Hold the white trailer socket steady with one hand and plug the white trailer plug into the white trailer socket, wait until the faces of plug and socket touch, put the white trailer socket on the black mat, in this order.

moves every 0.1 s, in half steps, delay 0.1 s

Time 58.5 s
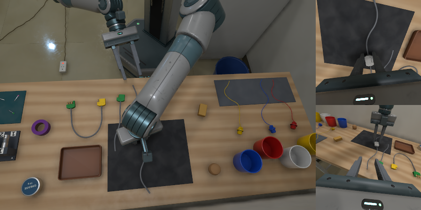C568 R490660345531551420407500464050e404648448 L498676287499600502408500461031e540593360

hold
hold
hold
R495498514 L502496504500500500519
R490498527
R480498553 L500490504
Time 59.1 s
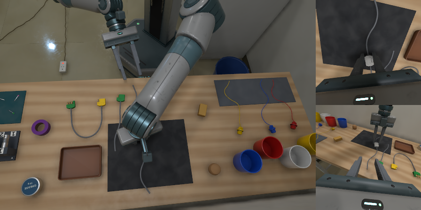C568 R490660345531551420407500464050e404648448 L498677287499600502408500461043e540593360

R472498578 L500484504
R462496603e432514547 L500472506
R455498621 L499458508
R452502631 L499444518
R454508631502496500496 L498432530
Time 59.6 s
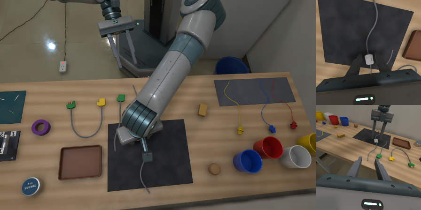C568 R484660360531551420407500464050e394651455 L498674288499600502408500461050e541592361

R460522623502492500500e426524573 L498422550
R467540612502488500500 L501416566
R476564596504482502500 L508416581e554422534
R486586581504476502500 L519422588
R495608566504468502500 L535434593
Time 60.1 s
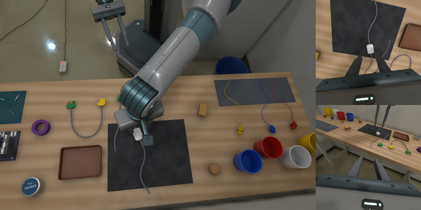C568 R476666383535552422409500459046e380657469 L498659297499600501408499461050e548579365

R502624554504464500500e458546581 L553450596
R506634547504460500500 L571466600
R507638545504458500500 L586478601
R507640543502458500500e472514552 L596488602
R507640543500458498500e475498536 L604494602
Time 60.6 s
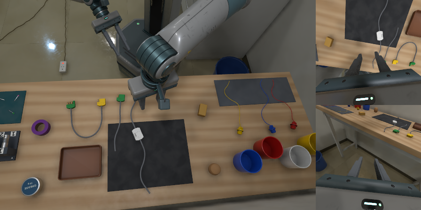C568 R476690394552554434421500438046e372666485 L509650315499600501408499461050e569568375

R509640543500458498500e481480515 L606496604
R507634543500460498500e487456489 L605498600
R503610534500468498500e492444471 L588498585
R500584526498476498500e499436458 L567500565
R502564520498480498500e509416435 L552500552
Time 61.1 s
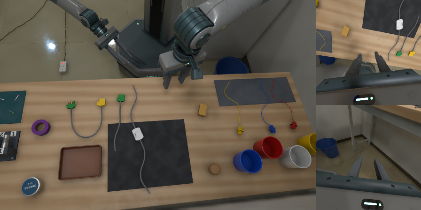C568 R479717402569554451442501419046e368663488 L529649334498600501408498461050e597570386

R503556518498484498500e526380402 L545500546
R501554514498486500500 L545498544
R495564516498484500500 L550498548e558544523
R492574521498480500500e587410384 L560498557e570562527
R496582528500476498500e579468416 L567498563e576570534
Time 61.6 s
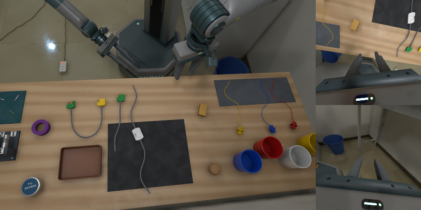C568 R479730405575551459452501412046e374642470 L539649344498600502408499461050e610577392

R500582532500474498500e560518448 L567498567e569548545
R502580532498474498500e547544467 L567496567e559508563
R504576530498476496500e537558483 L567496569e548468582
R502572526498478496500e531566492 L577496574e549454598
R504568524498480496500e526570500 L586498583e553460612
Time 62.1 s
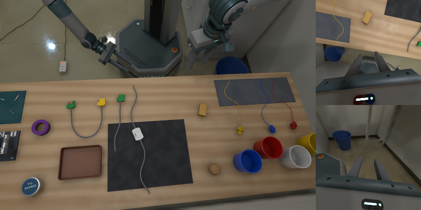C568 R479747410582549471467501406046e386643459 L552649356498600501408499461050e623584403

R502558520498484498500e520562504 L595498590
R503546516498488500500e518548501 L603498596
R501530512498492500500e512532503 L607498601
Re508518501 L606498603
R500506504500498500500 L605498600
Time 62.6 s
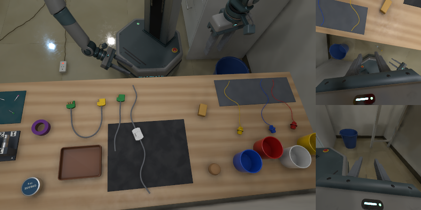C568 R479758413586547480478500403046e389654459 L570649373498600501408499461050e635577429

L599498596
L588496585e535536621
L575498572e531548597
L558498557e525548570
L541498539e517538545
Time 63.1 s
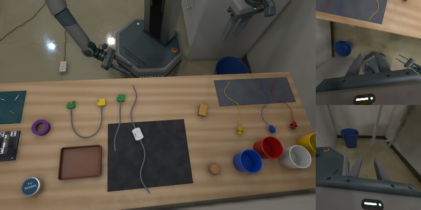C568 R479759414586547481478500402046e390655459 L589649391498600501408499461050e642581457

L524498526e512528525
L513498515e507518509
hold
hold
hold
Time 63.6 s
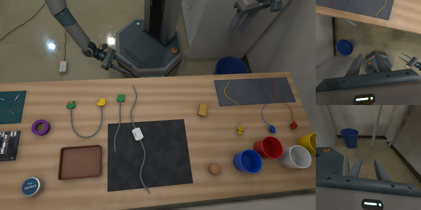C568 R479759414586547481478500402046e390655459 L594649396498600502408499461050e645586464

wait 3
R500498500
hold
hold
R500500500
R500504500e500508502 L500504502e500506498
R500512500e500516502 L500512502e500514498
R500520502e498524502 L500520502e500524498
R500530502e500532500 L500528502e500532498
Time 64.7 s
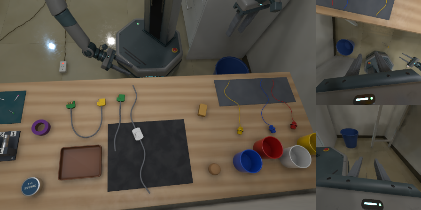C568 R479759413586547481478500402046e390656459 L595650396499600502408500461050e645587464

R500538502e500540500 L500538502e500542498
R500546502e502550498 L500546502e500550498
R500556502e502558498 L500556502e500556498
R500564502e504564498 L500562504e500560498
R500568500e506568500 L500568504e502562498
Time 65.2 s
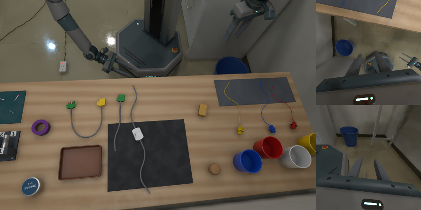C568 R479768413586547481478500402046e390664459 L595658396499600502408499461050e645595464

R500562500e504564500 L500562504e502560498
R500556502e502560500 L500556502e500556498
R500556502e502558500 L500556502e500558498
R500556502e502558498 L500556502e500558498
R500558502e502558498 L500558502e500558498
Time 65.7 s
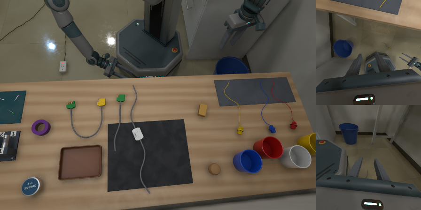C568 R479780413586547481478500402046e391677460 L595671396499600502408499461050e645607464

R500558500e502560498 L500558502e500558498
R500558500e502560500 L500558502e500560498
R500556500e500558500 L500554502e500560498
R500556502e500560500 L500556502e500560498
R500558502e500560500 L500558502e500560498
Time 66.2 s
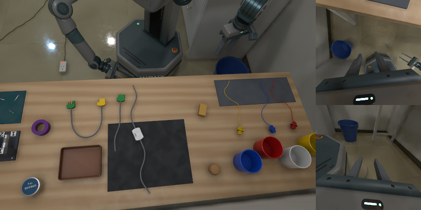C568 R479792413586547481478500402046e391689459 L595683396499600502408500461050e645619464

R500556502e500560500 L500556502e500560498
R500558500e502560500 L500558504e500560498
R500556500e502558498 L500556502e500558498
R500554500e502558498 L500554502e500558498
R500556502e502558498 L500556502e500558498
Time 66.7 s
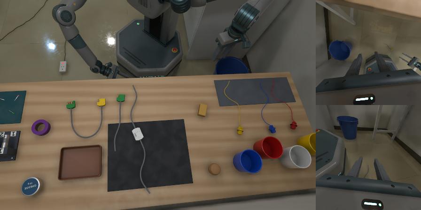C568 R479804413586547481478500402046e391700460 L595694396499600502408500461050e645631464

R500556502e500558500 L500554502e500558498
R500558502e502560500 L500558502e500560498
R500556500e500558500 L500556502e500558498
R500556500e502560500 L500556502e500558498
R500554500e502556500 L500554502e500556498
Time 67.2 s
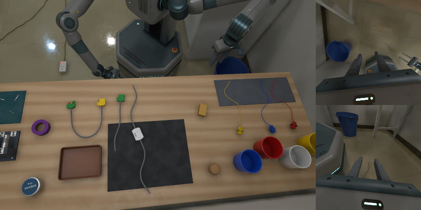C568 R479816413586547481478500402046e391712459 L595706396499600502408500461050e645642464

R500552502e500554500 L500552502e500554498
R500552500e502554498 L500552502e500556498
R500554500e502556498 L500554502e500556498
R500554500e502556500 L500554502e500556498
R500550502e500554500 L500550502e500554498
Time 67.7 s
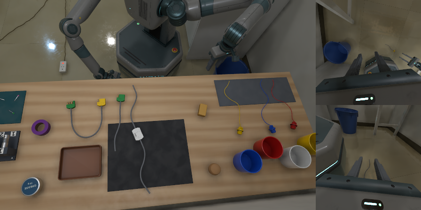C568 R479827413586547481478500402046e391723459 L595717396499600502408500461050e645653464

R500550502e500552500 L500548502e500554498
R500552500e500554500 L500550502e500554498
R500552500e500556500 L500552502e500554498
R500552500e500554500 L500552502e500554498
R500552500e500554498 L500552502e500554498
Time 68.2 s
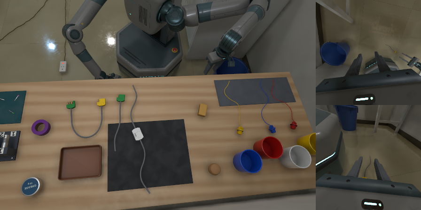C568 R479837413586547481478500402046e391734459 L595728396499600502408499461050e645664464

R500554500e502556498 L500554502e500556498
R500554500e502556498 L500552502e500556498
R500550500e500552500 L500550502e500554498
R500542502e496546500 L500542502e498550498
R500534502e496538500 L500534502e498544498
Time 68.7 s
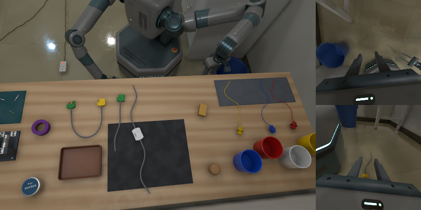C568 R479848413586547481478500402046e391745459 L595738396499600502408500461050e645675464

R500524500e496528500 L500524502e498534498
R500516500 L500516502
hold
hold
L500500500
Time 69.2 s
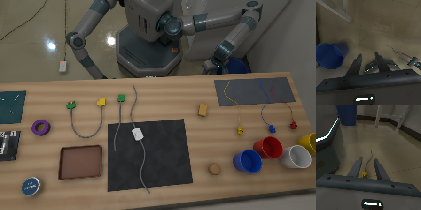C568 R479853413586547481478500402046e390750459 L595744396499600502408500461050e645681464

hold
hold
R500506502
R500516502
R498534504
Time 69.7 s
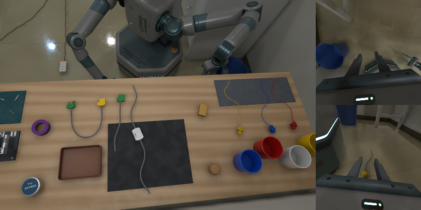C568 R479854413586547481478500402046e390750459 L595744396499600502408500461050e645681464

R498550504500498500500e515550509
R496566504e521566516
R496572504e525572518
R498568504e527568516 L500498502
R498562504498500500500e527560514
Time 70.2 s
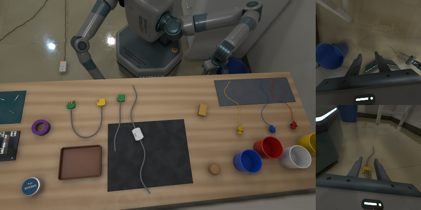C568 R479865414586547482479500402046e393760461 L595744396499600502408500461050e645681463

R498550504e523548512
R498538502e519536510
R500524500e513524507
R500516500e510516505
Re506510502
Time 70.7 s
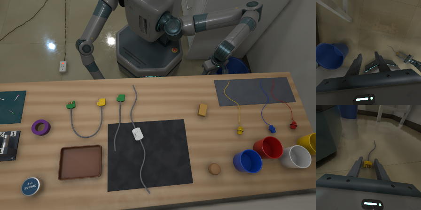C568 R478874415587547482480500402046e398769464 L595744396499600502408500461050e645681464

hold
hold
hold
R500498500500500500460
R500498500500500500460
R500498500500500500460
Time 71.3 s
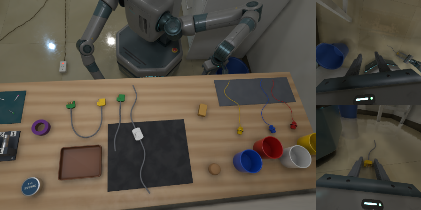C568 R478875415587547482480500402031e398770464 L595744396499600502408500461050e645681464

R500498500500500500490
R500498500500500500490
R500498500500500500490
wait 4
R500488500
R500476500
R500450500
R500428500
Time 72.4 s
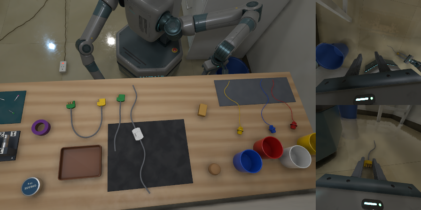C568 R478873415586547482479500402031e398769464 L595744396499600502408500461050e645681464

R500406500
R500398500500498500500
R500400500
R500410500e464430497
R500430502e472448502
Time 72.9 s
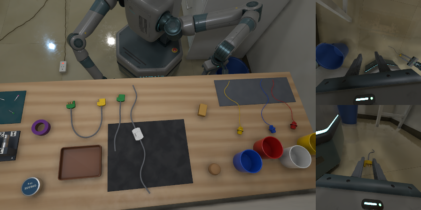C568 R478855414586547482480500402031e389754462 L595744396499600502408500461050e645681464

R500450502
hold
hold
R500494500
hold
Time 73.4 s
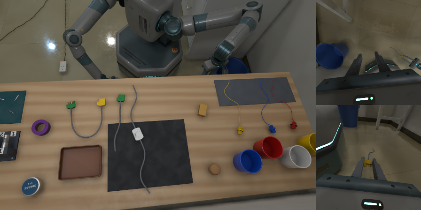C568 R478847415586547482480500402031e385747462 L595744396499600502408500461050e645681464

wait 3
R500496502 L500494502
R500490502e500492500 L500488502e500492498
R500480500e500482500 L500480502e500482498
R500472500e502474500 L500472502e500472498
R500464500e502466498 L500464502e500464498
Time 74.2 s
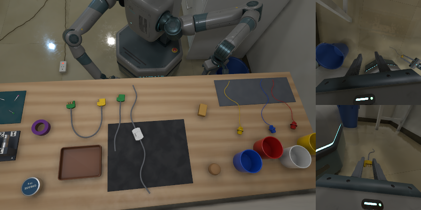C568 R478846415587547482480500402031e385746462 L594742396499600502408500461050e645680464

R500456500e502458498 L500456502e500456498
R500448500e500448500 L500448502e500450498
R500438500e500442500 L500440502e500444498
R500432500e498434500 L500432502e498438498
R500428502e496430500 L500426500e498436498
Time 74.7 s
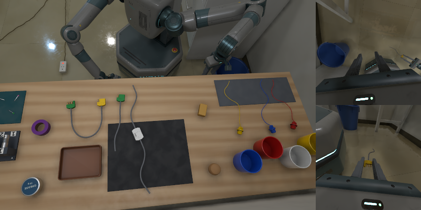C568 R478837414586547482480500402031e385737462 L594734396499600502408500461050e645672464

R500432502e498436498 L500432500e498438498
R500438502e500440500 L500438502e500442498
R500438500e500442500 L500440502e500442498
R500440500e500442500 L500438502e500442498
R500442500e502444498 L500442502e500444498
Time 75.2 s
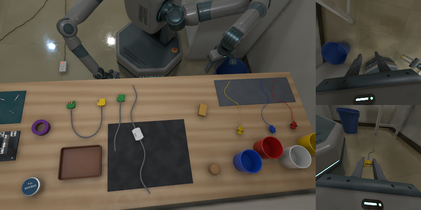C568 R478824415586547482480500402031e385724462 L594721396499600502408500461050e645659464

R500442500e502444498 L500442502e500444498
R500440500e500442498 L500440502e500444498
R500444500e502446500 L500444502e500446498
R500444500e500446500 L500442502e500444498
R500444502e502446500 L500444502e500446498
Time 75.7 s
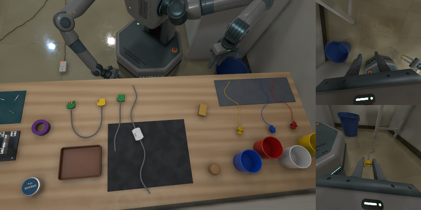C568 R478813414586547482480500402031e385712462 L595709396499600502408500461050e645648464

R500444502e502446500 L500444502e500444498
R500442502e500442500 L500440502e500442498
R500442500e502444500 L500442502e500442498
R500438500e500440500 L500438502e500442498
R500440500e500442500 L500440502e500442498
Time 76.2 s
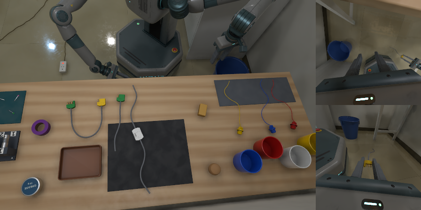C568 R478802415586547482480500402031e385701462 L595698396499600502408500461050e645637464

R500440502e500442498 L500440502e500444498
R500442502e500444498 L500442502e500446498
R500444502e500446498 L500444502e500446498
R500444500e502448500 L500444502e500446498
R500446500e502448500 L500446502e500446498
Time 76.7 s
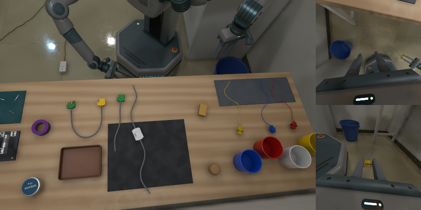C568 R478790415586547482480500402031e385690462 L595687396499600502408500461050e645626464

R500446500e502448500 L500446502e500446498
R500444502e502446498 L500444502e500446498
R500444502e502446498 L500444502e500446498
R500444502e502446500 L500444502e500446498
R500444500e502446500 L500444502e500446498
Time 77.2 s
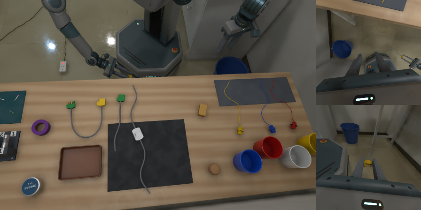C568 R478780414586547482480500402031e385679462 L595676396499600502408500461050e645615464

R500444500e502446500 L500444502e500446498
R500444500e502446500 L500442502e500446498
R500444502e502446500 L500444502e500446498
R500442502e500444500 L500442502e500446498
R500444502e502446500 L500444504e500448498
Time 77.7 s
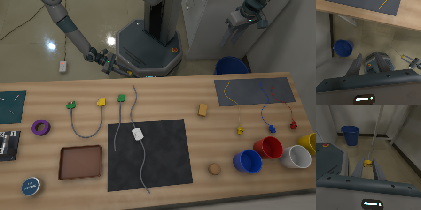C568 R478769414586547482480500402031e385669462 L595665396499600502408500461050e645604464

R500444502e502446500 L500442504e500446498
R500440502e502444498 L500440504e500444498
R500442502e502444498 L500442502e500444496
R500442500e502444498 L500444502e500444496
R500446500e502448498 L500446502e500444496
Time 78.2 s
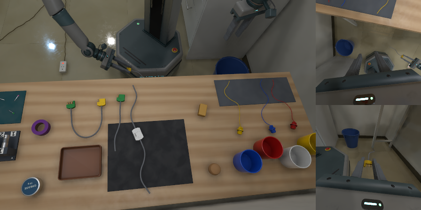C568 R478758414587547482480500402031e385658462 L595654396499600502408500461050e645593464

R500452500e504452500 L500452502e500448496
R500458502e504460500 L500458502e502454496
R500468502e504468500 L500466502e502464496
R500476502e502478500 L500476502e502476498
Re502486498 L500484504
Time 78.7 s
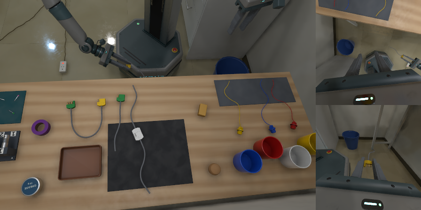C568 R478749414586547482480500402031e385648462 L595646396499600502408500461050e645583464

hold
R500494502
hold
hold
hold
R500490502502504498500
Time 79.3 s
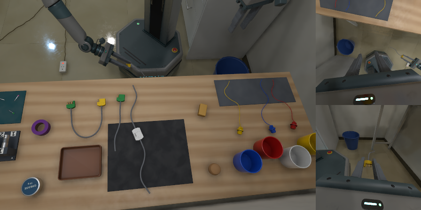C568 R478748414586547482480500402031e385647462 L595644396499600502408500461050e645582464

R500482500506506498500 L500498502
R498464500512512495500
R498448498519518491500
R496432498525524488500
R496420498531528486500
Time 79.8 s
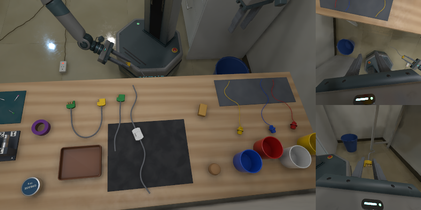C568 R478742414586546479473508404031e383644463 L595644396499600502408500461050e645582464

R494412496533532485500
R494408498535532483500
R494408498536532481500
R494408498536530481500
R494408498536530479500
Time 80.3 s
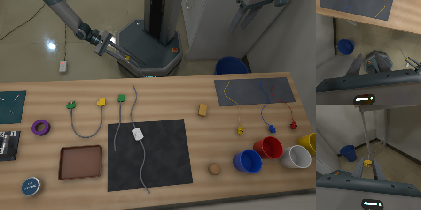C568 R477725413586543471455533417031e376633467 L595644396499600502408500461050e645582464

R494408496536530479500
R494408496536530477500e465460535
R494408496534530477500e465468539
R494410498534530477500
R494408498534530477500
